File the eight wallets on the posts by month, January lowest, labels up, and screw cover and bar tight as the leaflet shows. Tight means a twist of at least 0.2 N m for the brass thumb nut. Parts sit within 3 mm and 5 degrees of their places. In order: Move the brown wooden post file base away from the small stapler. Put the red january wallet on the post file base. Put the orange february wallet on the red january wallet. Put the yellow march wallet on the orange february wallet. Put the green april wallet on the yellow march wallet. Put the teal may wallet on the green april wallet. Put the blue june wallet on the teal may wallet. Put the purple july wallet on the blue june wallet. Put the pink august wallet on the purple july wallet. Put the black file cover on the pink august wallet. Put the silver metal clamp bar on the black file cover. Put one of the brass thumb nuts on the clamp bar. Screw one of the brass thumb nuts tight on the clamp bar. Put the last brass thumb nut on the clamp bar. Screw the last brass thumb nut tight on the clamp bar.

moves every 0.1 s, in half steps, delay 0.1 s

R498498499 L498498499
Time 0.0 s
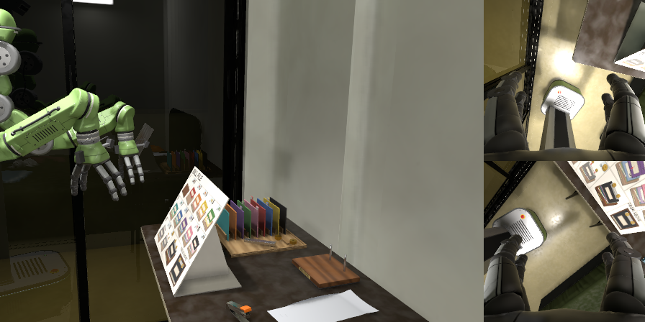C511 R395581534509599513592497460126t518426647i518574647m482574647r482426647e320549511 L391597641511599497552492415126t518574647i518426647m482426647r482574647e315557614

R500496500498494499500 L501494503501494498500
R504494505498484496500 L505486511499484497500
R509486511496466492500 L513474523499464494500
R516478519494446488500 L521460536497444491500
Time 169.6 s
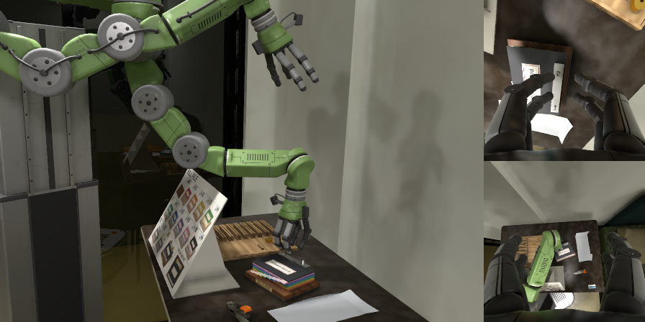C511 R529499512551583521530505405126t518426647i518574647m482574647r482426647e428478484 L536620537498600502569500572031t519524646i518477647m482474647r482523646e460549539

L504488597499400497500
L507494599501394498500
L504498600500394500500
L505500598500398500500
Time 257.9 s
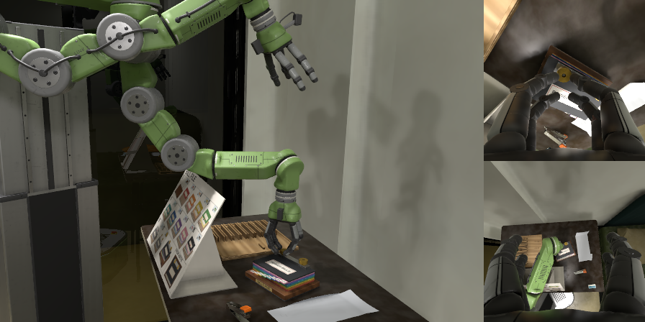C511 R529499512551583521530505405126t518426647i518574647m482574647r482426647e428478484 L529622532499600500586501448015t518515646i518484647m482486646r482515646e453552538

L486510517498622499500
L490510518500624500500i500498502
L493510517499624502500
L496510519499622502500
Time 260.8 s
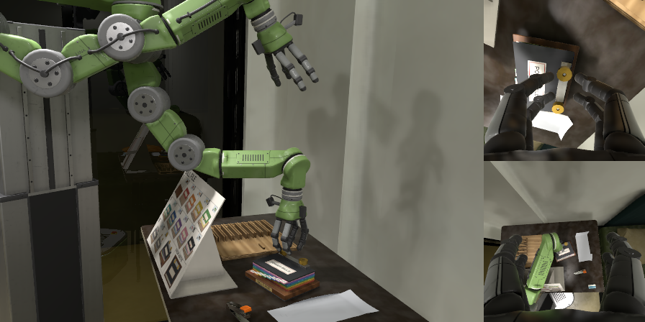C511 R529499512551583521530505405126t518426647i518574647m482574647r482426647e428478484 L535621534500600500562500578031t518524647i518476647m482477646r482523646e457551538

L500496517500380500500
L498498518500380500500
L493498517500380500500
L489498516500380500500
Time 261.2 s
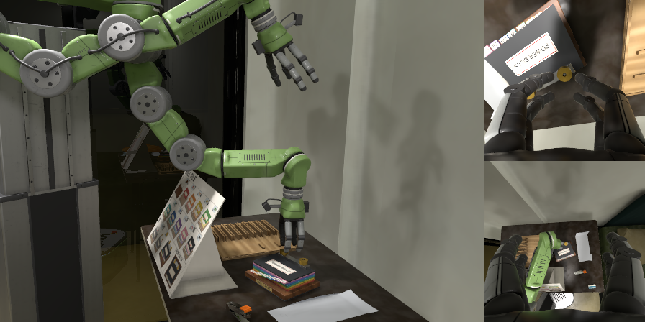C511 R529499512551583521530505405126t518426647i518574647m482574647r482426647e428478484 L535621538500600500479500598031t518524647i518476647m482477646r482523646e458552539

L484500513500382500500
L483504510501382498500
L481508506501380498500
L479510502500380500500
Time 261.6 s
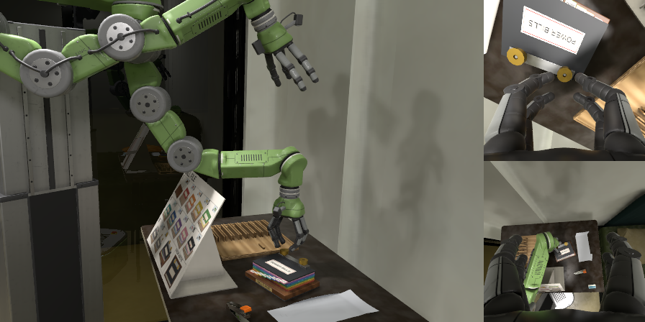C511 R529499512551583521530505405126t518426647i518574647m482574647r482426647e428478484 L533621541500600500411500545031t518524647i518476647m482477646r482523646e455553540

L481510499500392500500
L485508497500414500500
L489506498500444500500
L493502500500474500500
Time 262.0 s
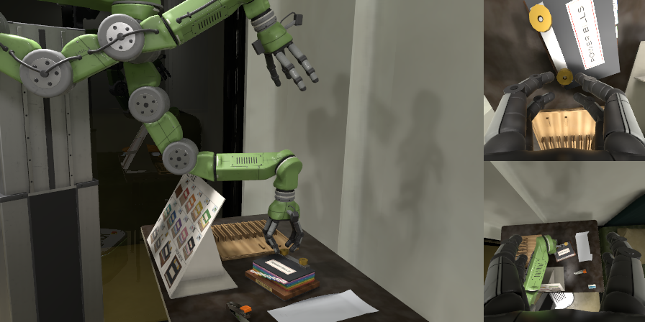C511 R529499512551583521530505405126t518426647i518574647m482574647r482426647e428478484 L530624541500600501405500469031t518524647i518476647m482477646r482523646e452555540

hold
hold
hold
L497498501498504499500
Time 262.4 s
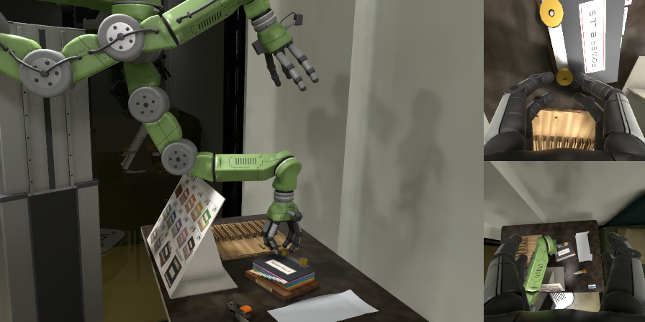C511 R529499512551583521530505405126t518426647i518574647m482574647r482426647e428478484 L529624541500600500409500458031t518524647i518476647m482477646r482523646e452555540

Lt500497500i500503500m500502500r500498500
L499500502500502500500t500495500i500506500m500504501r500496501
Lt500495500
Lt500496500i500505500m500505500r500495500
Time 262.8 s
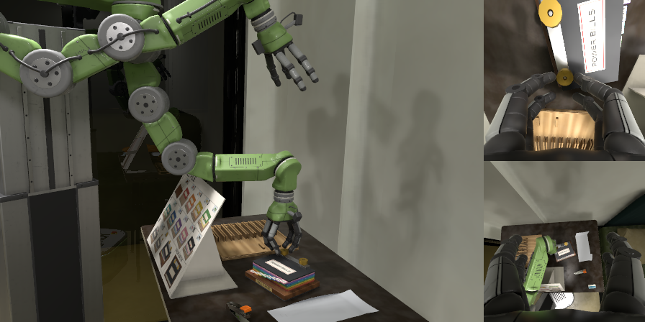C511 R529499512551583521530505405126t518426647i518574647m482574647r482426647e428478484 L529624541500600500408500460025t518520647i518480647m482479647r482521647e452555540

Lt500496499i500505498m500505498r500495498
Lt500490496i500514495m500513495r500487495
Lt500485493i500521490m500519491r500481491
Lt500483492i500524489m500519491r500481491
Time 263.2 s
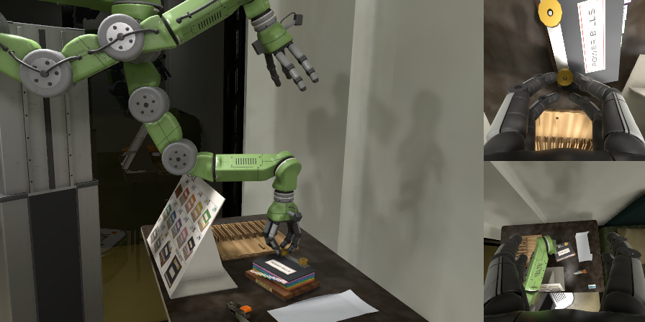C511 R529499512551583521530505405126t518426647i518574647m482574647r482426647e428478484 L529624541500600500408500460021t518518647i518482647m482488644r482512644e452555540

L498496499501504498500t500482493i500525489m500514494r500487494
L500496500501522498500m500511496
L504496501500542500500r500490496
L509496501500568500500
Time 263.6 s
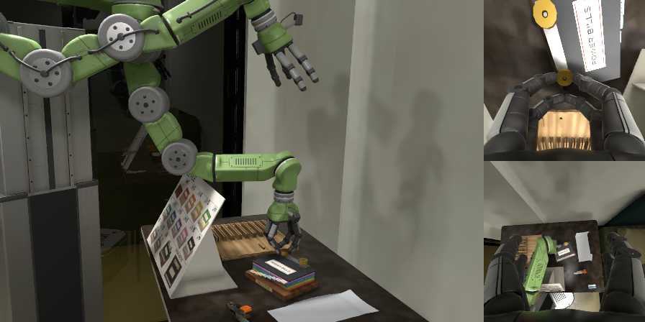C511 R529499512551583521530505405126t518426647i518574647m482574647r482426647e428478484 L530625541500600501404500471019t518518646i518482646m482495642r482506641e452555540

L512496501500588500500
L513496499498598499500
L512496496498598499500
L510496492500598500500
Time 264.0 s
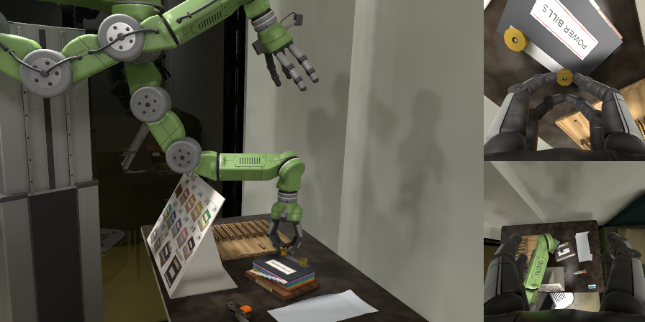C511 R530499512551583521530505405126t518426647i518574647m482574647r482426647e428478484 L533625541500600500406500534019t518518646i518482646m482495642r482506642e455553540

L510496490500600500500
L508496488500600500500
L505496486500598500500
L502496487500598500500
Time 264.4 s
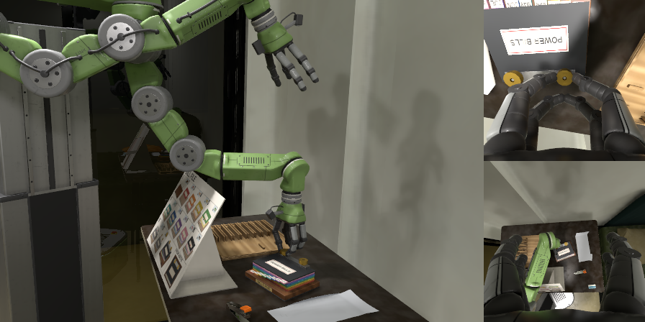C511 R530499512551583521530505405126t518426647i518574647m482574647r482426647e428478484 L535625539500600500453500588019t518518646i518482646m482495642r482506642e458552540

L500496486498600499500
L496496485498600499500
L493496485500600500500
L492496487500598500500
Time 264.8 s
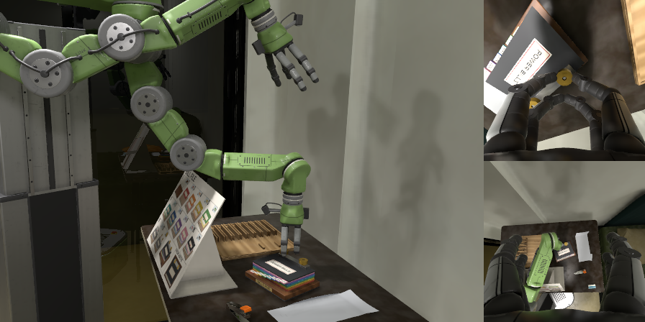C511 R530499512551583521530505405126t518426647i518574647m482574647r482426647e428478484 L535625536500600500525500597019t518517646i518482646m482495642r482506642e458551539

L489496488500598500500
L487496491500600500500
L486496493500600500500
L485496494500600500500
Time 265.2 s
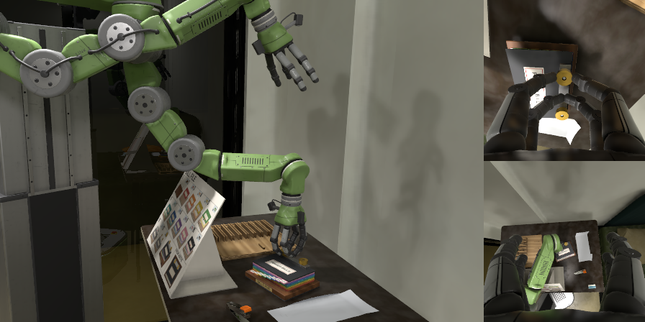C511 R530499512551583521530505405126t518426647i518574647m482574647r482426647e428478484 L534625533500600500584501555019t518517646i518482647m482495642r482506642e457551538

L482496498500600500500
L483496500500600500500
L483496503501598498500
L484496506501598498500
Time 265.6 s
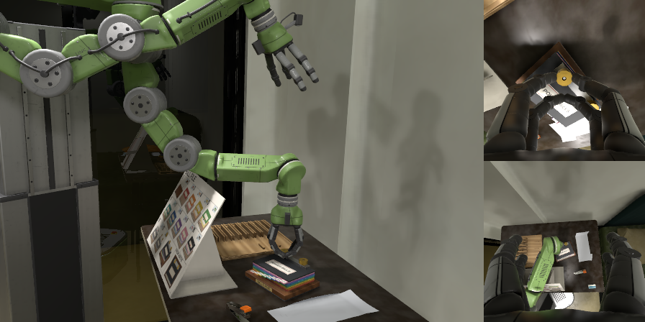C511 R529499512551583521530505405126t518426647i518574647m482574647r482426647e428478484 L530625532499600500599501484019t518517646i518482647m482495642r482506642e454552538

L484496509500596500500
L489496509500582500500
L492496509500560500500
L494496505500534500500
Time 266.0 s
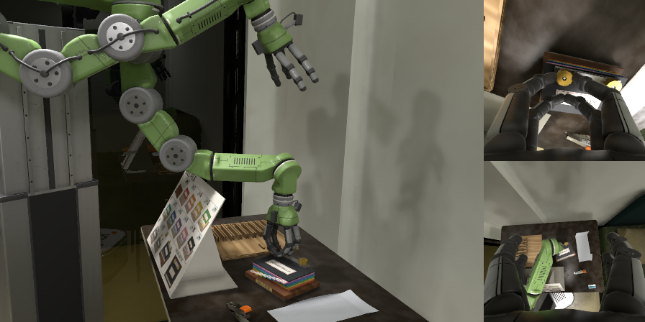C511 R529499512551583521530505405126t518426647i518574647m482574647r482426647e428478484 L528625533499600500569500428020t519517646i518482647m482495642r482506642e451552538

hold
L499496502501502498500
hold
hold
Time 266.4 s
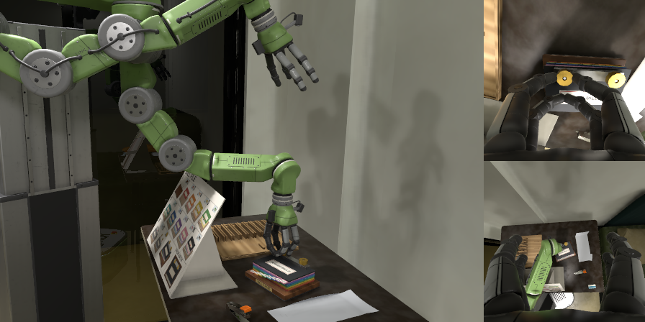C511 R529499512551583521530505405126t518426647i518574647m482574647r482426647e428478484 L527625534500600500562500422020t519518647i518482647m482495642r482506642e451552538

L497496501500506500500t500479490i500530485m500514492r500485492
L497496501500512500500t500474487i500537479m500521487r500478487
Lt499473486i500538478m500522486r500478486
L497496501501504498500
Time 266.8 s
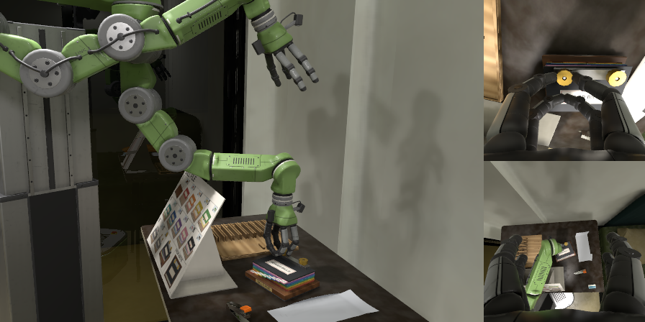C511 R529499512551583521530505405126t518426647i518574647m482574647r482426647e428478484 L527625534499600500558500419019t519517646i518482646m482495642r482505642e451552538

Li501538478
Li501538478r500478487
Li501538478
hold
L497494501
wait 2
L497494501500508500500
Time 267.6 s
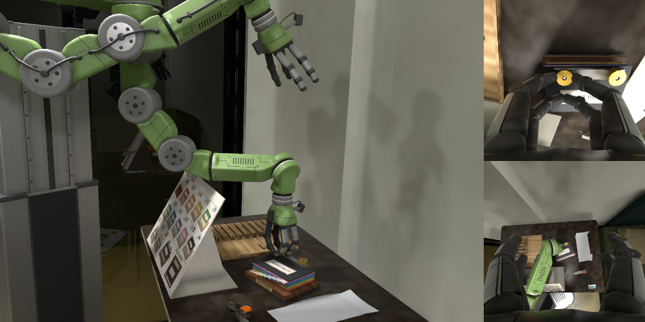C511 R530499512551583521530505405126t518426647i518574647m482574647r482426647e428478484 L527625534500600500558500418019t519517646i518482646m482495642r482505641e451552538

L496494502500512500500
L496494502500510500500
L497494501
hold
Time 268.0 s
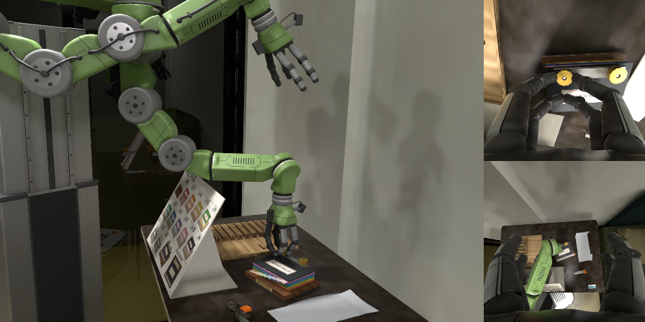C511 R530499512551583521530505405126t518426647i518574647m482574647r482426647e428478484 L527624534499600500553501415019t519517646i518482646m482495642r482505641e451552538

hold
L497494501499506497500
L497494501499512497500
L497494501i501538478
